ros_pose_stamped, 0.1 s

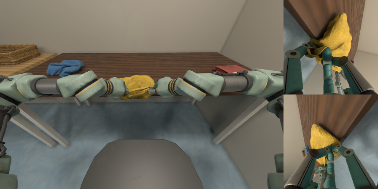R 509 -64 831, 71 39 -59, -68 17 -71, 1, tips 0 -3 146, 6 6 148, -12 7 144. L 507 75 830, 72 -37 -59, 68 17 71, 52, tips 0 -19 128, 43 -27 146, 30 9 112. Base. Head 0 40. Camera 109 0 1132, 76 0 -65, 0 -100 0
right_pose: {position: {x: 0.5087, y: -0.0644, z: 0.8312}, orientation: {x: -0.632, y: 0.629, z: -0.129, w: 0.434}}
right_gripper: {position: 0.0007}
right_thumb: {thumb_x: 0.0000, thumb_y: -0.0027, thumb_z: 0.1462}
right_index: {index_x: 0.0063, index_y: 0.0061, index_z: 0.1478}
right_middle: {middle_x: -0.0116, middle_y: 0.0071, middle_z: 0.1444}
left_pose: {position: {x: 0.5072, y: 0.0749, z: 0.8300}, orientation: {x: 0.628, y: 0.634, z: 0.136, w: 0.431}}
left_gripper: {position: 0.0516}
left_thumb: {thumb_x: 0.0000, thumb_y: -0.0188, thumb_z: 0.1281}
left_index: {index_x: 0.0433, index_y: -0.0269, index_z: 0.1463}
left_middle: {middle_x: 0.0303, middle_y: 0.0091, middle_z: 0.1118}
base: {forward: 0.0000, left: 0.0000, turn_left: 0.000}
head: {pan: 0.000, tilt: 0.699}

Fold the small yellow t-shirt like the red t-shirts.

right_pose: {position: {x: 0.5085, y: -0.0644, z: 0.8314}, orientation: {x: -0.632, y: 0.629, z: -0.129, w: 0.434}}
right_gripper: {position: 0.0440}
right_thumb: {thumb_x: 0.0000, thumb_y: 0.0281, thumb_z: 0.1218}
right_index: {index_x: -0.0319, index_y: -0.0181, index_z: 0.1072}
right_middle: {middle_x: 0.0221, middle_y: -0.0128, middle_z: 0.1146}
left_pose: {position: {x: 0.5081, y: 0.0749, z: 0.8321}, orientation: {x: 0.628, y: 0.632, z: 0.136, w: 0.433}}
left_gripper: {position: 0.0573}
left_thumb: {thumb_x: 0.0000, thumb_y: -0.0248, thumb_z: 0.1223}
left_index: {index_x: 0.0470, index_y: -0.0268, index_z: 0.1466}
left_middle: {middle_x: 0.0275, middle_y: 0.0162, middle_z: 0.1108}
